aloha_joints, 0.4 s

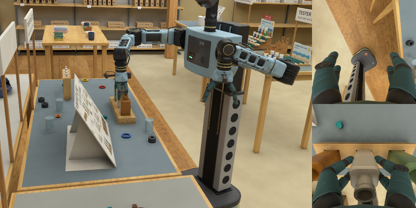R joints 88 35 -96 90 -90 82 -19, 502 -131 97, -2 2 -100, -27 -96 -2, 44, tips 19 -29 131, 19 31 131, -19 30 131, -19 -30 131. L joints 115 107 -94 131 -83 109 -11, 296 410 229, 0 0 -100, 80 -59 0, 112, tips 19 66 131, 19 -66 131, -19 -66 131, -19 66 131. Torso joints 681. Base. Camera 1271 1475 728, -49 -80 -35, -86 51 5
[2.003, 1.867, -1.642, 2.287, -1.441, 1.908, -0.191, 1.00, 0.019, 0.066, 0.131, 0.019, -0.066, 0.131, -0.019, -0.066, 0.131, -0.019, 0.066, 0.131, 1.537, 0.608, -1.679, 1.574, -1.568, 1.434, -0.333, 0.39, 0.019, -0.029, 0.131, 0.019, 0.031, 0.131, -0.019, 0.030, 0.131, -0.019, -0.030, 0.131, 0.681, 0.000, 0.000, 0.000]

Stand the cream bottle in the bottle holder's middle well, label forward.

[2.003, 1.867, -1.642, 2.286, -1.442, 1.908, -0.191, 1.00, 0.019, 0.066, 0.131, 0.019, -0.066, 0.131, -0.019, -0.066, 0.131, -0.019, 0.066, 0.131, 1.533, 0.599, -1.692, 1.584, -1.592, 1.428, -0.303, 0.26, 0.019, -0.011, 0.125, 0.019, 0.000, 0.120, -0.019, 0.001, 0.120, -0.019, 0.000, 0.120, 0.681, 0.000, 0.000, 0.000]
